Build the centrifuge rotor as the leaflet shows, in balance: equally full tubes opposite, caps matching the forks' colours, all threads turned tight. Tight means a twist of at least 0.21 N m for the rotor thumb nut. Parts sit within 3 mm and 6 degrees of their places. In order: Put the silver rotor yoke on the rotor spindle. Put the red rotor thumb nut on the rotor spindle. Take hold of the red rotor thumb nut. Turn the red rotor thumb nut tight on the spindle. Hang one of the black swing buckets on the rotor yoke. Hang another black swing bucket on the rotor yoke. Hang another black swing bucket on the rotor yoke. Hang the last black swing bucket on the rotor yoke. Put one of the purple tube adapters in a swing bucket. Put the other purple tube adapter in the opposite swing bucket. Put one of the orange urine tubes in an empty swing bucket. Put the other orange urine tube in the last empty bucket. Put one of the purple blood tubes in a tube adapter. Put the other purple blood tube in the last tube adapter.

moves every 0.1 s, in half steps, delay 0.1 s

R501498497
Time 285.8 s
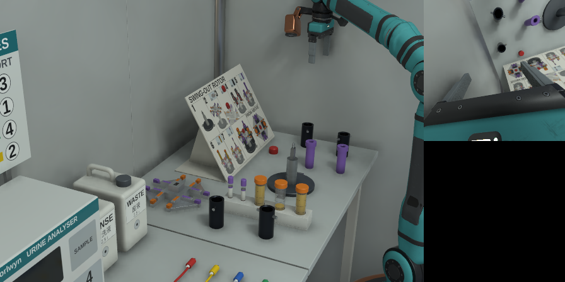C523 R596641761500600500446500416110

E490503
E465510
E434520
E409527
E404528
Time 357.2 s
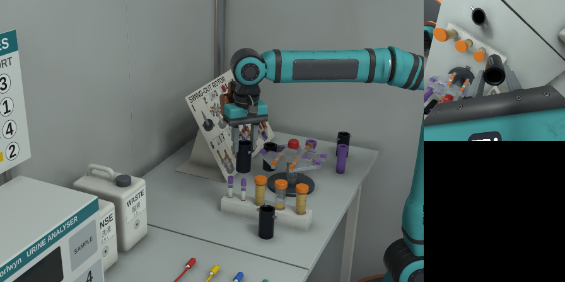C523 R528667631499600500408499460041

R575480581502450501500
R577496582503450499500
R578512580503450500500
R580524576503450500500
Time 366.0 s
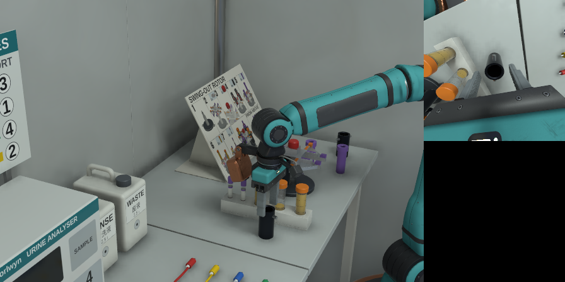C523 R542700603500600500448500414062

R503514501
R503506501500500500500
R503502501
hold
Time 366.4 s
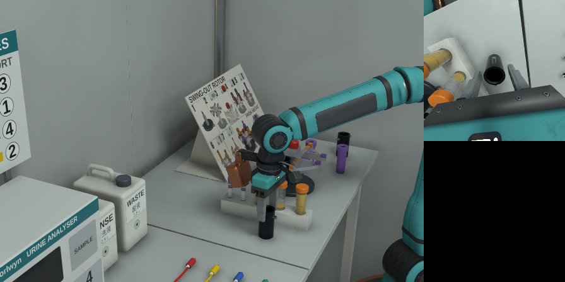C523 R542704603500600500448500414057

R503498501500500500477
hold
hold
hold
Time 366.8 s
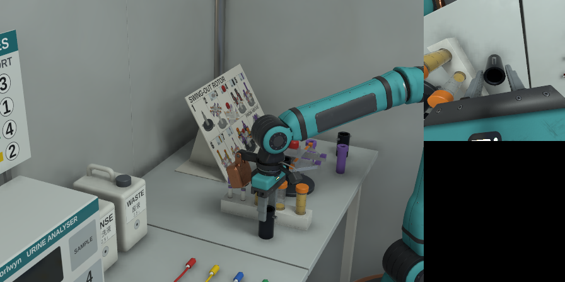C523 R542704603500600500448500414041

hold
R503498501500500500492
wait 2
R503488501
R503476501
R501452502
R500430507500498500500
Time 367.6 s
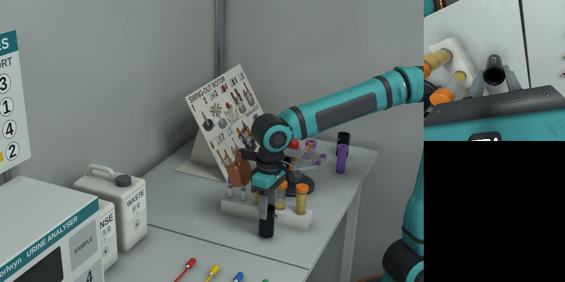C523 R542703603500600500448500414041

R496406516500496500500
R496392528500494500500
R498380543500494500500
R500376556500494500500
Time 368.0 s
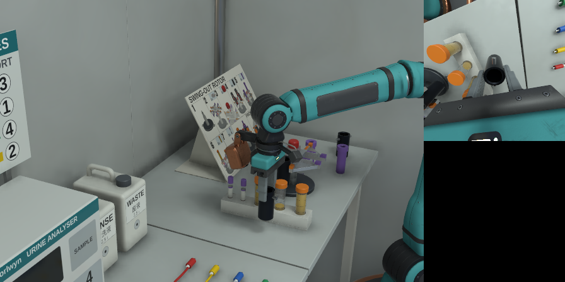C523 R541688606500600500450500413041

R506378570500494500500
R511384581500494500500
R519392592500492500500
R526400599501492502500
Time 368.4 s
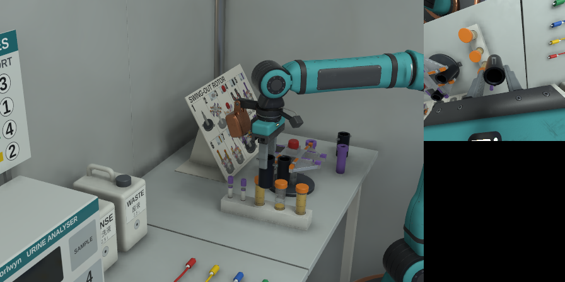C523 R541670617500600499453499412041

R536412607501492502500
R545424614503492501500
R554438618502492499500
R561450622502492499500
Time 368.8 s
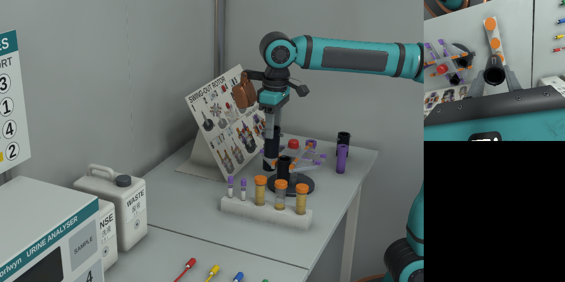C523 R547656634500600499457499410041

R568464621502492499500
R571476622502490499500
R576490622502490499500
R578502621502490499500
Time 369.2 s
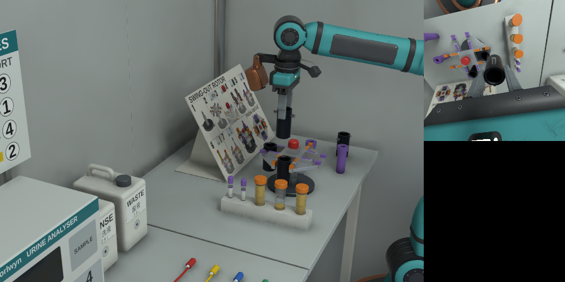C523 R557651653500600499461499408041

R579516619503490501500
R577528618503490501500
R572542616503490501500
R564554613502490499500
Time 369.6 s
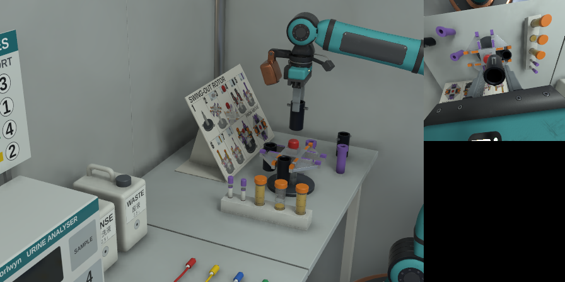C523 R569653672499600499467499406041

R551566603502490499500
R536570589502490499500
R518568570502492499500
R505560551502492499500
